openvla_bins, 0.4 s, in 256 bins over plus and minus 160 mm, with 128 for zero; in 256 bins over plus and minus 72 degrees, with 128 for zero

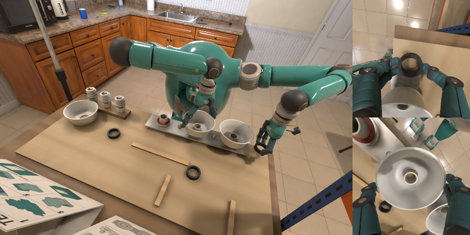R 99 10 725, -10 75 65, 86 -27 44, 126, tips 0 -80 143, 12 77 145, -12 77 145. L 355 120 695, -9 74 67, -26 63 -73, 45, tips 0 31 145, 12 -31 146, -12 -31 146. Base. Camera 1462, 9 -75 -65

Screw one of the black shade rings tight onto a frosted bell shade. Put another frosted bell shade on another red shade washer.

127 118 120 128 128 128 255 128 125 126 128 133 125 128 133 125 119 81 94 129 110 111 62 128 128 128 128 128 128 128 128 128 128 128 128
